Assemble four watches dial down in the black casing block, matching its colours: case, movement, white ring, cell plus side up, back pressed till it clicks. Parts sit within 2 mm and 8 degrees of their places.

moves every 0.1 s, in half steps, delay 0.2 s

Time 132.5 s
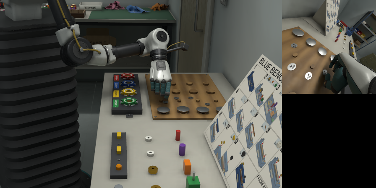C523 R525634550502600498507498400010t518529606i517565608m507543574r490540566l478539559e445591550

hold
R498506501500500500500
R498514499502500501500
R498518499
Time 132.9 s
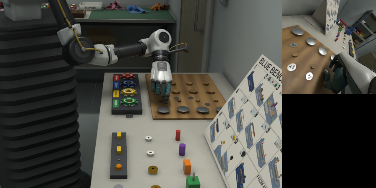C523 R525635550501600498506498400010t518529606i517565608m507543574r490540566l478539559e446591551

R498516501
R499512502
R499506502
hold
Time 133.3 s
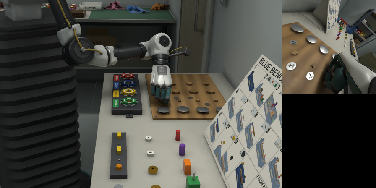C523 R524639550500600500506499400010t518529606i517565608m507543574r490540566l478539559e445591551

hold
Rt500505500i501495500
R498498501500502500500
Ri501495500
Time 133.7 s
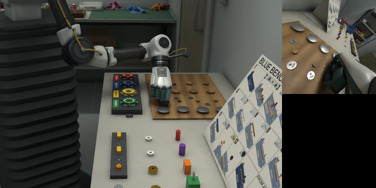C523 R524640550501600499506499400010t518529606i518565608m507543574r490540566l478539559e445591552

R501498502500502500500t500499499i500499499
Rt500501499i500498499m500500498r500500498l501500498
R499500502501502502500m500500497r500500497
R498498501500502500500m500500497l501500497
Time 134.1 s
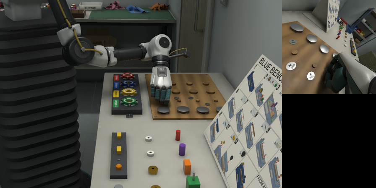C523 R525640550501600500504500400006t517531606i518562608m507543574r490540566l478539559e446591552

R498498501500502500500m500500497r500500497
R498498501500502500500l500501498
Rm500500498r499501498
R499492502500502500500
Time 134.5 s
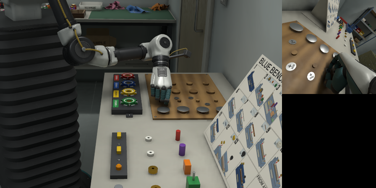C523 R525640550500600500503500400006t517532606i518561608m507543570r490540563l479539556e446591552

R496482501
R487466499498500494500t500502499i500498499r500500499
R473458493496498486500
R444460484495496474500
